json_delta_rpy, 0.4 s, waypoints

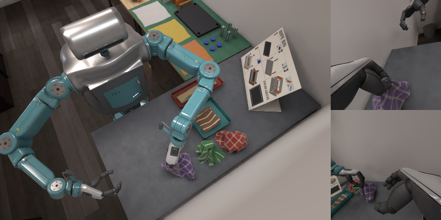R 517 -229 941, -17 89 -42, 98 18 0, 50, tips 15 14 124, 21 79 125, 4 79 125. L 565 27 901, -8 -9 -99, -76 65 0, 0, tips 15 -43 122, 20 -56 125, 5 -54 124. Base. Camera 719 -42 1781, -40 19 -90, 52 86 -5

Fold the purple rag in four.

{"right": {"position": {"x": -0.1, "y": 0.1, "z": -0.3}, "thumb": {"thumb_x": 0.1, "thumb_y": -0.4, "thumb_z": 0.0}, "index": {"index_x": 0.0, "index_y": 0.5, "index_z": 0.0}, "middle": {"middle_x": 0.0, "middle_y": 0.4, "middle_z": 0.0}}, "left": {"position": {"x": -3.6, "y": -1.7, "z": 68.3}, "rotation": {"roll": -4.1, "pitch": 3.5, "yaw": 2.7}, "thumb": {"thumb_x": 3.1, "thumb_y": -17.8, "thumb_z": -8.3}, "index": {"index_x": -0.4, "index_y": 16.4, "index_z": -7.0}, "middle": {"middle_x": 0.2, "middle_y": 5.7, "middle_z": -2.9}}, "base": {"forward": -0.1, "left": 0.0, "turn_left": 0.0}}
